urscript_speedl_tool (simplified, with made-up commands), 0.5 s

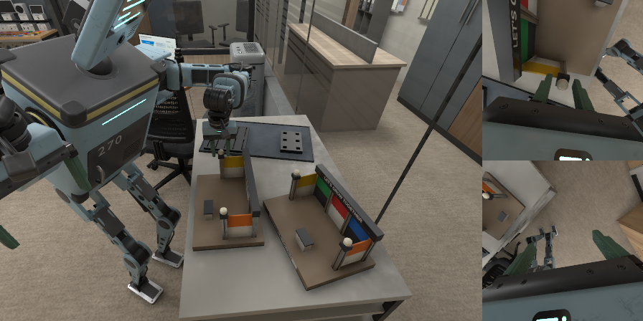R -295 305 250, 1 100 1, -42 1 -91, 110. L -69 550 714, 0 100 0, -100 0 -8, 39. Base. Camera 699, 0 63 77, 100 -1 0

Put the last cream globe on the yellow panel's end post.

right: speedl(in_tool([0.000, 0.000, 0.000, 0.00, 0.00, 0.00]), a=5)
right: rq_move(0)
left: speedl(in_tool([-0.008, 0.051, -0.152, 0.00, 0.00, 0.00]), a=5)
left: rq_move(25)
set_base([0.000, 0.000, 0.000])
